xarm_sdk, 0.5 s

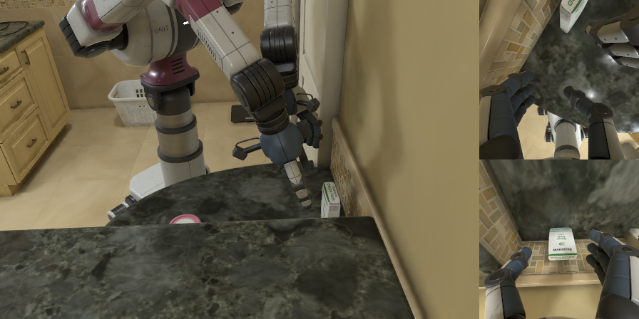R 681 -152 137, 22 26 -94, -75 66 1, 92, tips 0 -55 145, 23 54 147, 0 54 147, -23 54 147. L 576 -44 133, 18 -1 -98, -23 -97 -4, 47, tips 0 17 145, 23 -48 147, 0 -48 147, -23 -48 147. Camera 1075 -673 626, -62 56 -55, 70 71 -6
right.set_servo_cartesian([680.9, -151.5, 137.4, 179.4, 20.1, -131.4])
right.set_gripper_position(618)
right.move_thumb(0.0, -55.2, 145.2)
right.move_index(23.0, 53.6, 146.6)
right.move_middle(0.0, 54.2, 147.1)
right.move_ring(-23.0, 53.7, 146.9)
left.set_servo_cartesian([575.9, -43.9, 133.1, -177.9, -9.9, -14.0])
left.set_gripper_position(317)
left.move_thumb(0.0, 16.6, 144.9)
left.move_index(23.0, -48.1, 147.0)
left.move_middle(0.0, -48.1, 147.0)
left.move_ring(-23.0, -48.1, 147.0)

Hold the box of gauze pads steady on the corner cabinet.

right.set_servo_cartesian([608.5, -243.0, 137.5, 178.7, 26.7, -123.0])
right.move_thumb(0.0, -56.2, 145.2)
right.move_index(23.0, 54.0, 146.5)
right.move_middle(0.0, 53.9, 147.1)
right.move_ring(-23.0, 54.0, 146.9)
left.set_servo_cartesian([576.2, -44.0, 133.4, -177.9, -9.9, -13.9])
left.set_gripper_position(313)
left.move_thumb(0.0, 16.6, 144.7)
left.move_index(23.0, -47.7, 147.0)
left.move_middle(0.0, -47.7, 147.0)
left.move_ring(-23.0, -47.7, 147.0)
